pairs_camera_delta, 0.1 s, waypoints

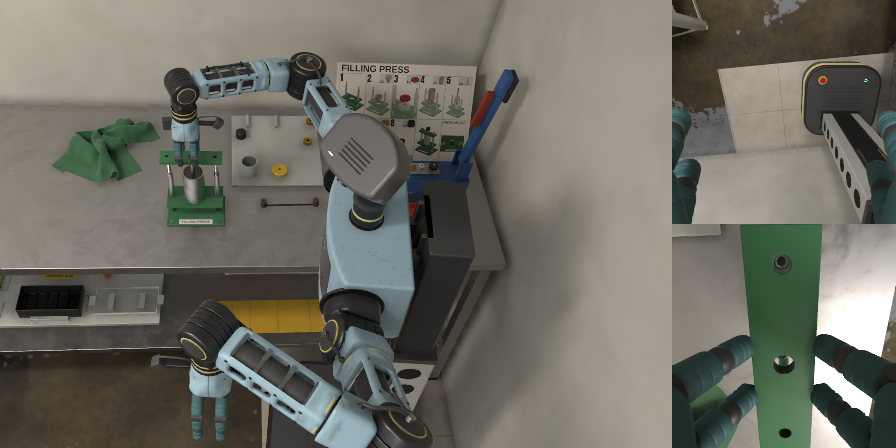R -374 -174 1670, -10 62 78, 8 78 -62, 34, tips 19 -25 130, 19 25 131, -19 25 131, -19 -25 131. L -204 289 1107, -10 62 78, 2 -78 63, 112, tips 19 66 131, 19 -66 131, -19 -66 131, -19 66 131. Base. Camera 1450, 10 -62 -78

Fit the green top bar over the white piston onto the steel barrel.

R: position x=-2 y=+10 z=+12 rotation rx=-0.1 ry=+0.0 rz=+0.2 grip=-15 thumb thumb_x=+0 thumb_y=+16 thumb_z=-5 index index_x=+0 index_y=-25 index_z=-9 middle middle_x=+0 middle_y=-25 middle_z=-9 ring ring_x=+0 ring_y=+25 ring_z=-9 | L: position x=+0 y=+0 z=+0 rotation rx=+0.0 ry=-0.1 rz=+0.0 | base forward=+0 left=+0 turn_left=+0.0
